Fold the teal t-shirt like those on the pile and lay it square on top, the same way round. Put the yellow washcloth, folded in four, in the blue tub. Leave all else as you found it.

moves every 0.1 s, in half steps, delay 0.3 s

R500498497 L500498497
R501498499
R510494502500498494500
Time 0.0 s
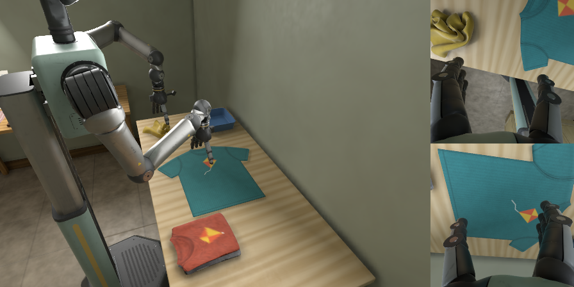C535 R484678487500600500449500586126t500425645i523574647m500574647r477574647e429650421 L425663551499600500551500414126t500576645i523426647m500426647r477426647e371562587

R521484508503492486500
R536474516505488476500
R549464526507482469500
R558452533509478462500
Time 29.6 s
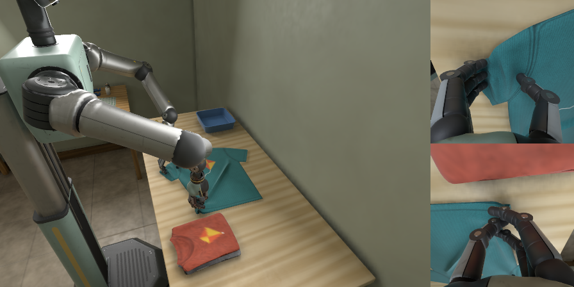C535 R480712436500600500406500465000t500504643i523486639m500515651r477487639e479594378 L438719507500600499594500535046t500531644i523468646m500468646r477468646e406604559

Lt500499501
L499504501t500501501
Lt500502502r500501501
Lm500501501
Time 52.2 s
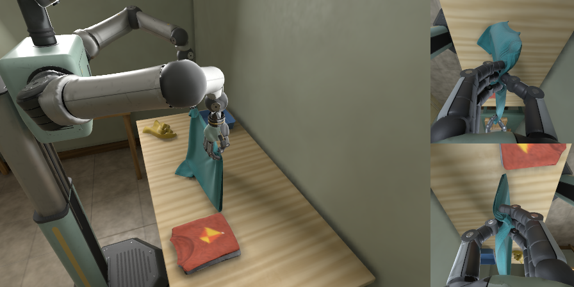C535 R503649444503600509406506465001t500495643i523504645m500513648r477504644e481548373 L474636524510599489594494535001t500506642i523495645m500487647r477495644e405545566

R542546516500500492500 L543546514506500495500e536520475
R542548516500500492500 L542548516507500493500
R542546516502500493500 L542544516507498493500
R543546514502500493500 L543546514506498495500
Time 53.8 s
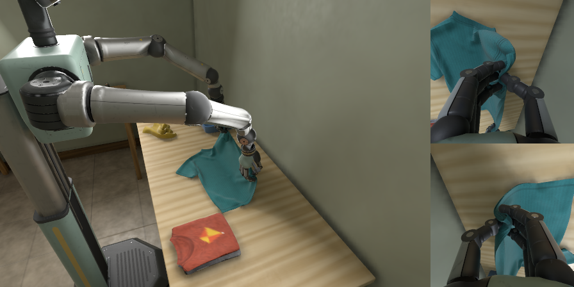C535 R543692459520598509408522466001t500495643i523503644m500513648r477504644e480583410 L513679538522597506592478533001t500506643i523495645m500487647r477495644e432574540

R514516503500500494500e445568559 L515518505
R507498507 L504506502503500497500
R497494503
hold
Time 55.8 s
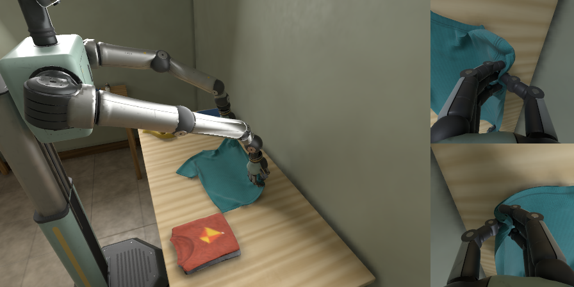C535 R551700462524597509409526467001t500495643i523503644m500513648r477504644e468599425 L521687541524597509591474533001t500506643i523495645m500487647r477495644e436582530

R475494488 L476498492e494502520 B510500500
R469496487 L472498490 B512500500
R468496489 L469498490 B513500500
R465498489 L469496490 B514500500
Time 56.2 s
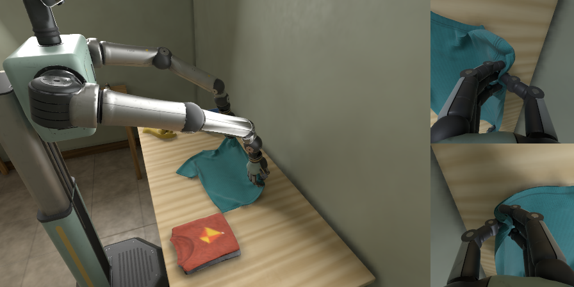C535 R551700462524597509409526467001t500495643i523503644m500513648r477504644e479593417 L521687541524597509591474533001t500506643i523495645m500487647r477495644e437580537

R468498489 L469498487499500501500 B515500500
R467498487 L467498487 B516500500
R467498487 L467498487 B516500500
R468498486 L468498489 B516500500
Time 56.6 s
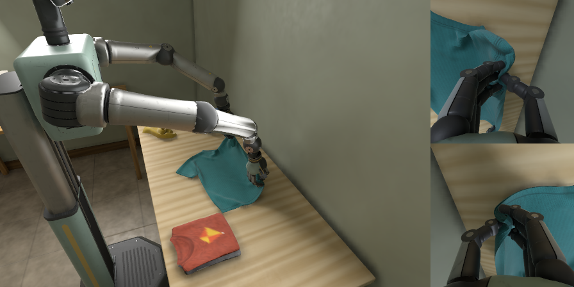C535 R551700462525597509409526467001t500495643i523503644m500513648r477504644e489588410 L521687541524597509591474533001t500506643i523495645m500487647r477495644e440578546

R468496486 L468498489 B516500500
R468496489 L467498487 B515500500
R469498490 L468498489 B515500500
R471498489 L471496489 B514500499
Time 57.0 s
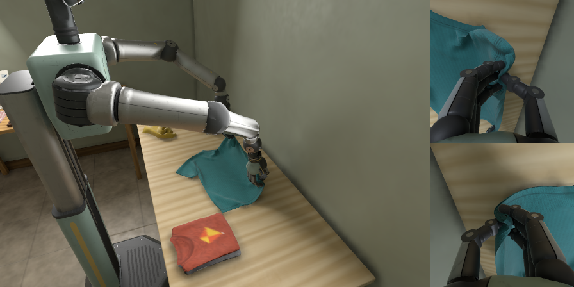C535 R551700462524597509409526467001t500495643i523503644m500513648r477504644e497586405 L521687541524597509591475533001t500506643i523495645m500487647r477495644e443576553

R474498489 L475498491 B513500499
R478498491 L478498491 B511500500
R479498492 L479498492 B510500501
R483498494 L483498494 B508500500
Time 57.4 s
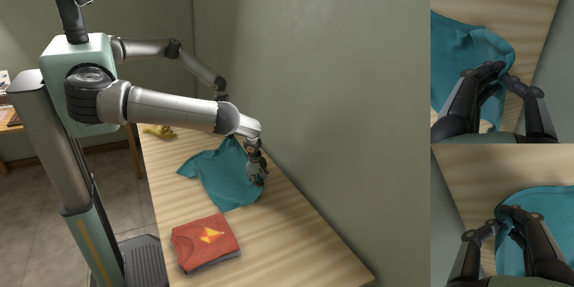C535 R551700461524597509409526467001t500495643i523503644m500513648r477504644e504585402 L521687541524597509591475533001t500506643i523495645m500487647r477495644e446575559

R486498494 L486498494 B506500500
R490496495 L489498497 B504500500
L493496498
R496498498
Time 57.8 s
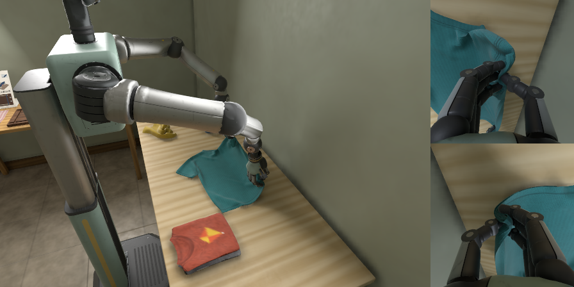C535 R551700462524597509409526467001t500495643i523503644m500513648r477504644e507584400 L521687541524597509591475533001t500506643i523495645m500487647r477495644e448575562

hold
hold
hold
hold
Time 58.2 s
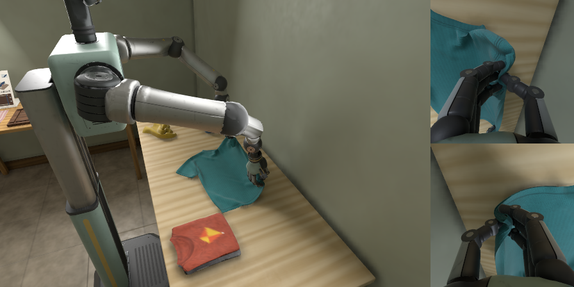C535 R551700461524597509409526467001t500495643i523503644m500513648r477504644e508584400 L521687541524597509591475533001t500506643i523495645m500487647r477495644e448575563

L500498500
R500498500500500497500 L505504506500498497500
R501500501502498496500 L512512510502496493500
R503504503502496493500 L519520515502494490500
R507506505502496490500 L523526516502492487500
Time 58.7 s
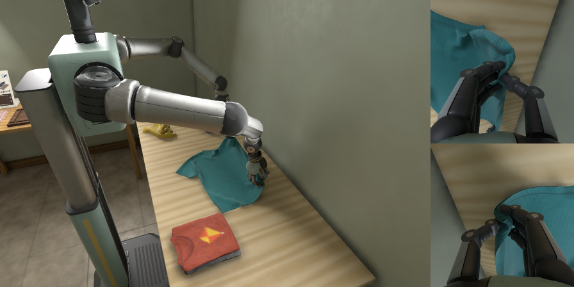C535 R551700462524597509409526467001t500495643i523503644m500513648r477504644e508584400 L521687541524597509591475533001t500506643i523495645m500487647r477495644e448575563

R510506505502496490500 L519530515501490486500
R508508503502494490500 L515530513502490485500
R508508503500494489500 L507530510502492485500
R507510505502496490500 L500530506502492487500
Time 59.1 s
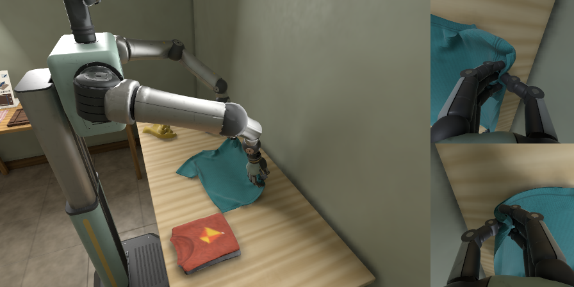C535 R552701463529595511412531465001t500495643i523503644m500513648r477504644e507586400 L526692544531595511587468537001t500506643i523495645m500487647r477495644e448581562

R510510505502496490500 L493532501
R508510503502496490500 L489534497500498500500
R510512505502496490500 L482534492498500504500
R510512505502496490500 L476532489497500506500
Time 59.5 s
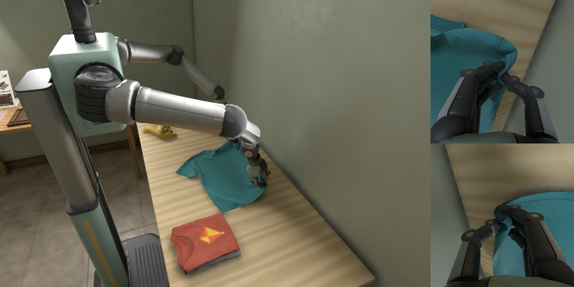C535 R555704464536593513416538462001t500495643i523503644m500513648r477504644e507588401 L528699546538591514581459542001t500506643i523495644m500487647r477495644e447586561

R510512505502494490500 L474528489497500506500
R510512505502496490500 L472524488498500507500
R511514506502498490500 L471522486498500507500
R511516506503500492500 L471520486498500507500
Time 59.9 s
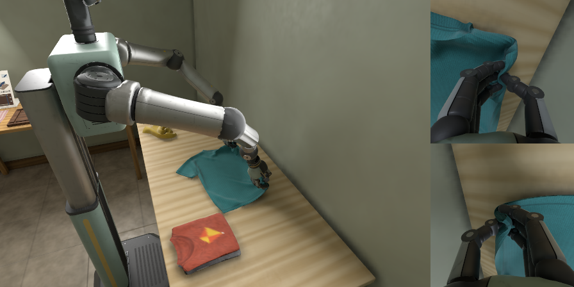C535 R558707465542590515420544459001t500495643i523503644m500513648r477504644e506590402 L525707545536593513582463543001t500506643i523495644m500487647r477495644e446591560

R511518506503500492500 L468518486497500508500
R510518505503500492500 L467516485497500508500
R501518501e489530502 L465512486497500508500
R496514498e490528498 L468508486497500506500
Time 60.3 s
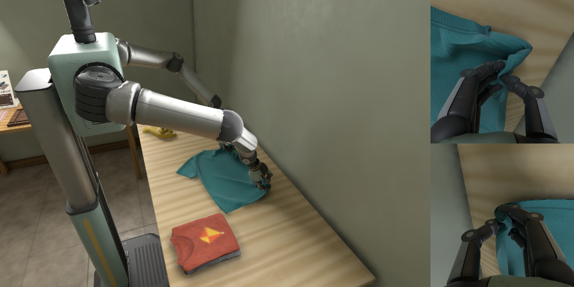C535 R561710467547587517423550459001t500495643i523503644m500513648r477504644e505594404 L519712542531595511584468543001t500506643i523495644m500487647r477495644e446593559

R495512494500500497500 L474504486498500504500
R493506495 L481502491498500504500e507498493
R492504497 L489500494e507498493
hold
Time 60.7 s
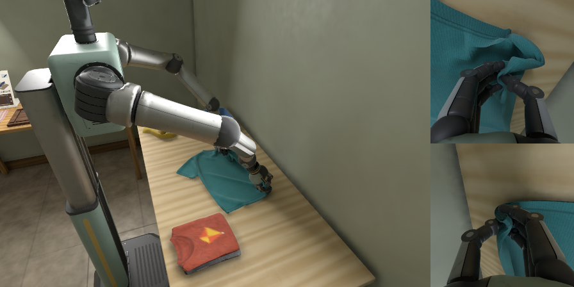C535 R561714467549585518425552460001t500495643i523503644m500513648r477504644e503599404 L512715539526596509586473544001t500506643i523495644m500487647r477495644e445594560

hold
hold
hold
L497498500
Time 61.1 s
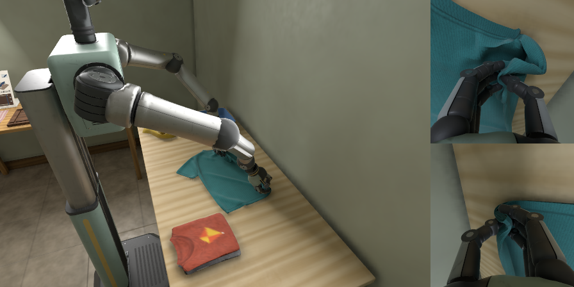C535 R560715467550585518425553459001t500495643i523503644m500513648r477504644e503599404 L510715538524597508586475544001t500506643i523495644m500487647r477495644e445593560

L499498501
L501500501
R499496499
hold
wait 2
